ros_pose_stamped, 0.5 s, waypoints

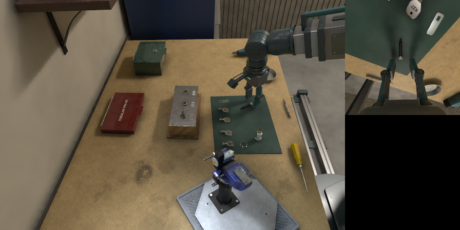R 466 -168 793, -8 -5 -100, 57 -83 0, 35. Camera 633 573 1452, 13 -69 -71, -99 -11 -8
pose: {position: {x: 0.4661, y: -0.1680, z: 0.7929}, orientation: {x: 0.954, y: 0.295, z: -0.044, w: 0.015}}
gripper: {position: 0.0350}

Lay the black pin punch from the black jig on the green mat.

pose: {position: {x: 0.4731, y: -0.1708, z: 0.8859}, orientation: {x: 0.954, y: 0.295, z: -0.044, w: 0.015}}
